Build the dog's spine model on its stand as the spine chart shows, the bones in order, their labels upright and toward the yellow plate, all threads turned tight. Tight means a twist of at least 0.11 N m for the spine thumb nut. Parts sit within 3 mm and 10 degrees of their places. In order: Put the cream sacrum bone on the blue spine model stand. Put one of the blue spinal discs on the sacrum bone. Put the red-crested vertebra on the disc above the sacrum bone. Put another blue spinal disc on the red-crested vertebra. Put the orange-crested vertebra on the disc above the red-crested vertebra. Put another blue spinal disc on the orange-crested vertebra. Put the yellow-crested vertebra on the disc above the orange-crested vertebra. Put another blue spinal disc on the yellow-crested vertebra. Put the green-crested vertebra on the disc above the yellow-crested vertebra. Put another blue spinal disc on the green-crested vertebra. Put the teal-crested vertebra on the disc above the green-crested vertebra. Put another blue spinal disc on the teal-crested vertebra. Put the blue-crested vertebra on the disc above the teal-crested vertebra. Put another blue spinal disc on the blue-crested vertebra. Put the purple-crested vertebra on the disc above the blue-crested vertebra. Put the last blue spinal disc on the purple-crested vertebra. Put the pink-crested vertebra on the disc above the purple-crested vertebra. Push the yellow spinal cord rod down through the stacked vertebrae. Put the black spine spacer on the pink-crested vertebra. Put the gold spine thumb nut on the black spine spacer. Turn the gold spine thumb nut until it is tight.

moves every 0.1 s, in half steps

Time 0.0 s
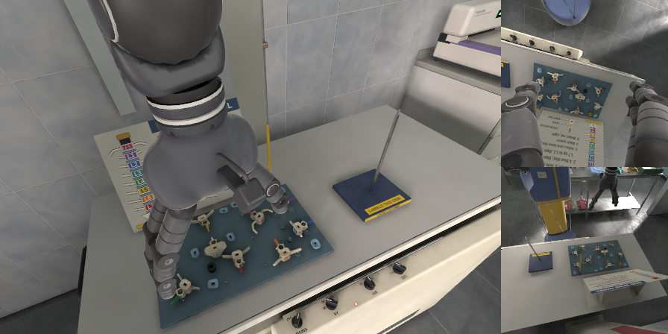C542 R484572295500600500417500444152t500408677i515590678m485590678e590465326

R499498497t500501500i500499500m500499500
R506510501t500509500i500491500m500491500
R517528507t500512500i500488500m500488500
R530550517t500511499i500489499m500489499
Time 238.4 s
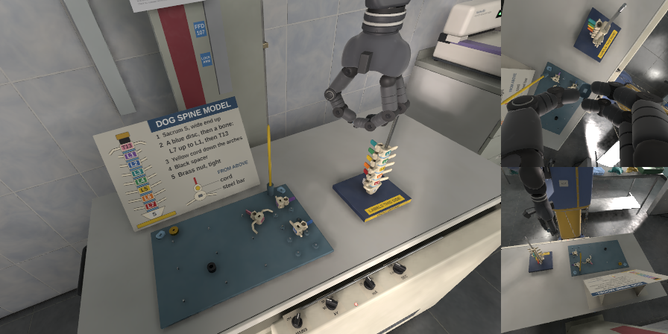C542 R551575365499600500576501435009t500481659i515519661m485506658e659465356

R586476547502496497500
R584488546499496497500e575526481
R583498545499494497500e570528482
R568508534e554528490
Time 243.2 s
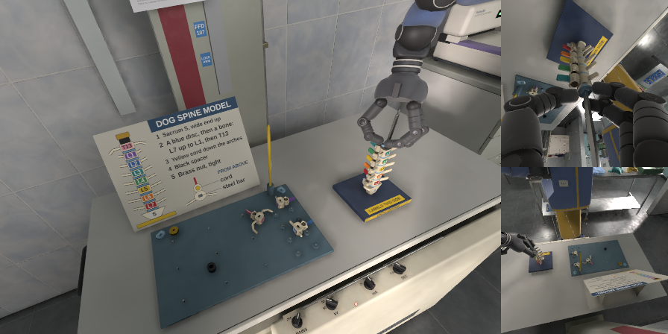C542 R577606380484590460577486438012t500479657i515521659m485508659e687503364

Rt500492501i500509500m500514500
Rt500492501m500521500
Rt500496501i500504501m500517501
R498496496i500499501m500508501
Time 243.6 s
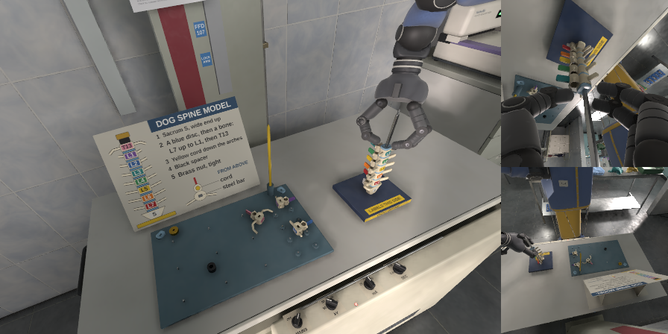C542 R577606380484590460577486438034t500471658i515528660m485526660e688503364

Rt500501500m500501500
hold
Rm500499500
Rm500499500
hold
R499490497
R499480497
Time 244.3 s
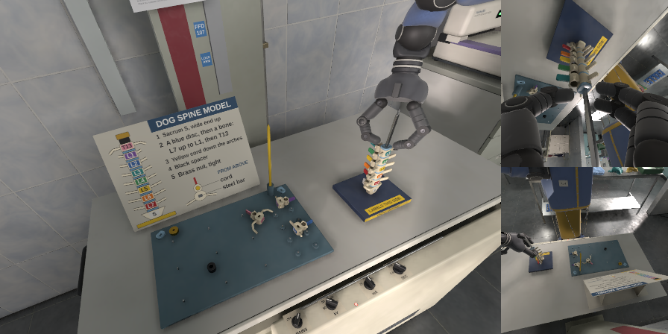C542 R577606380484590460577486438032t500472658i515527660m485527660e688503364

R503470502505500499500
R512462511512500495500
R522458522521500491500
R531464531530500487500
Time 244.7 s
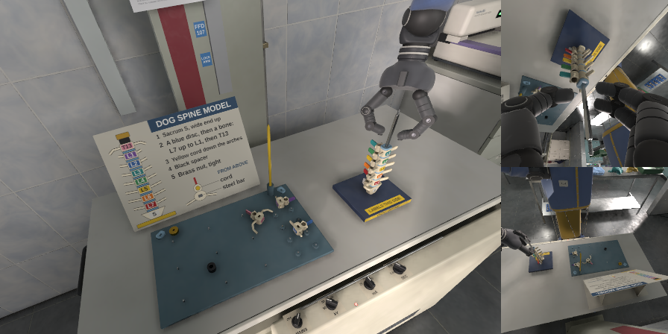C542 R580599383486593467577489437032t500472658i515527660m485527660e689499361

R527476529528500488500
R514490515516500493500
hold
R499498497
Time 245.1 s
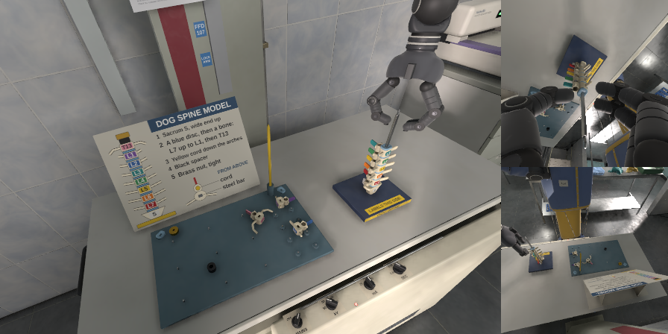C542 R584596388491597479576493435032t500472658i515527660m485527660e690496359

hold
hold
hold
R500498496
hold
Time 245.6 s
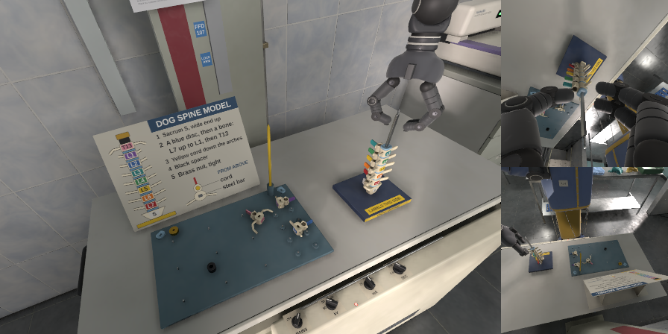C542 R584596387491598480576493435032t500472658i515527660m485527660e690496359

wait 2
Rt500498503i500503502m500502503
Rt500486512i500516512m500516513
Rt500463520i500539519m500539519
Rt500450516i500548515m500548515
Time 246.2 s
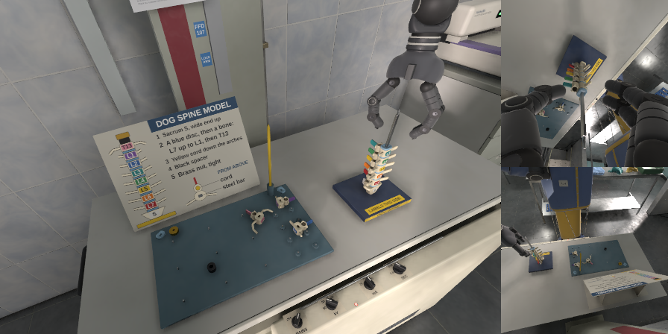C542 R584596387491598480576493435066t500456672i515544673m485544674e690496359

Rt500453505i500541506m500541505
hold
Rt500487497i500514498m500514498
hold
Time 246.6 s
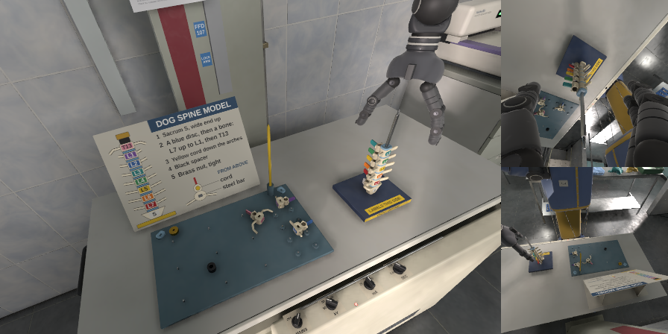C542 R584596387491597480576493435152t500409677i515588679m485588679e690496359

hold
R496490511502490501500t500509500i500491500m500490500e490488501
R493484524506480501500t500512500i500488500m500488500
R484482528508478502500t500512499i500489499m500489499
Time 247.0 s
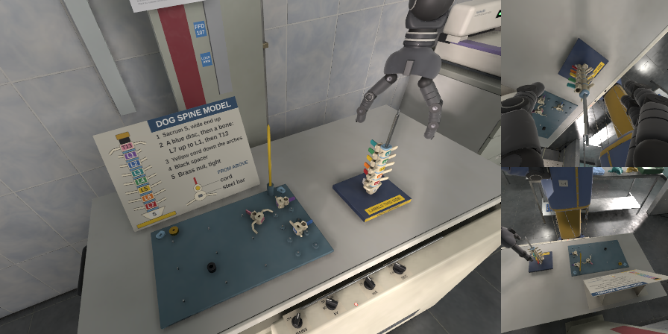C542 R583594391492598481582495443138t500418677i515579679m485579679e688493359

R476482526506478501500t500509499i500490499m500490499
R470482524506480501500t500507500i500489500m500489500
R465484521506480501500t500506500i500488500m500488500
R465486517506482501500t500506500i500488500m500488500
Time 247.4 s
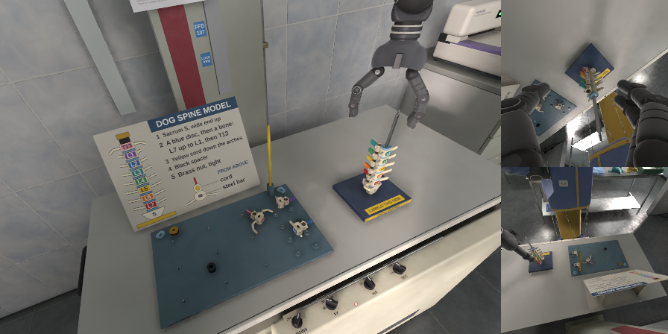C542 R577592397494599484590498456116t500428677i515566678m485566678e680489361

R463488513505482503500t500507500i500488500m500488500
R460490509505480503500t500508500i500488500m500488500e465482510
R458494508506480501500t500508500i500488500m500488500
R457496503506482501500t500509500i500488500m500488500
